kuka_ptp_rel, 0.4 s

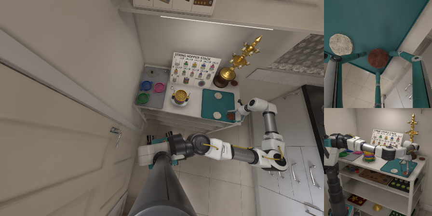R joints 95 117 -104 87 -92 80 -97, 203 -707 29, 0 0 -100, -38 -93 0, 80, tips 0 -47 199, 40 23 199, -40 23 200. Torso joints 377. Base. Camera 46 -22 1015, 33 -5 -94, -17 -99 -1

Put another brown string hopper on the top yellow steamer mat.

PTP_REL {A1 -0.13, A2 -0.23, A3 -1.26, A4 -0.37, A5 0.21, A6 -1.38, A7 -0.13}
GRIP(80.9)
